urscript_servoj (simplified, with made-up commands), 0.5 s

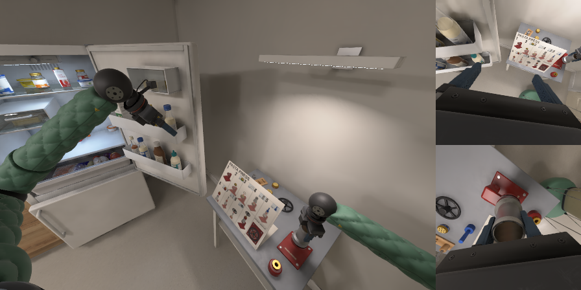R joints 27 58 -48 125 -122 93 141, 562 -304 987, 0 0 -100, -100 -4 0, 51. L joints 49 64 -19 134 -99 93 20, 617 321 1438, 52 -28 -81, -56 -82 -8, 110. Torso joints 904. Base. Camera 149 17 1684, 83 16 -54, 19 -98 0
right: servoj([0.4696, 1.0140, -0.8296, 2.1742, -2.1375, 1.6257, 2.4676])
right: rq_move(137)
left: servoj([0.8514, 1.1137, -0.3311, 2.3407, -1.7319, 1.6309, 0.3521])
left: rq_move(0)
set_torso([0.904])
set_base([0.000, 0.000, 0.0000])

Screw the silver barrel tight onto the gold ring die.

right: servoj([0.4678, 1.0092, -0.8327, 2.1707, -2.1422, 1.6247, 2.4701])
right: rq_move(112)
left: servoj([0.8519, 1.1130, -0.3319, 2.3395, -1.7325, 1.6312, 0.3515])
set_base([0.000, 0.000, 0.0002])
